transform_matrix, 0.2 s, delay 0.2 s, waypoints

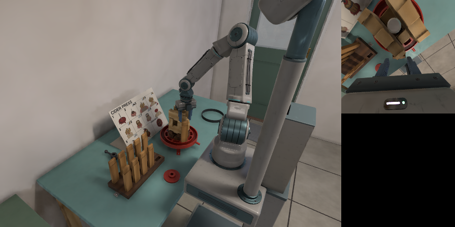R 373 -162 238, -1 1 -100, -60 -80 0, 50. Base. Camera -82 738 894, 45 -72 -53, -85 -53 1
matrix: 0.801 -0.598 -0.005 0.373 -0.598 -0.801 0.006 -0.162 -0.008 -0.002 -1.000 0.238; gripper: 0.050
base: 0.000 0.000 0.000

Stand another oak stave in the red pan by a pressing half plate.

matrix: 0.898 -0.440 -0.005 0.384 -0.440 -0.898 0.003 -0.088 -0.006 -0.001 -1.000 0.252
base: 0.000 0.000 0.001
